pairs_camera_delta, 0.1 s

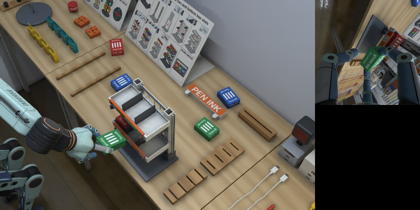R -184 134 1200, 44 22 87, 64 -76 -14, 54, tips 0 -32 147, 33 17 147, -32 17 147. Base. Camera 2062, -1 -62 -79

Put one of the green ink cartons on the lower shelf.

position x=+10 y=+0 z=+3 rotation rx=-0.1 ry=+0.3 rz=-0.4 grip=-15 thumb thumb_x=+0 thumb_y=+0 thumb_z=+0 index index_x=-43 index_y=-6 index_z=-19 middle middle_x=+44 middle_y=-6 middle_z=-19
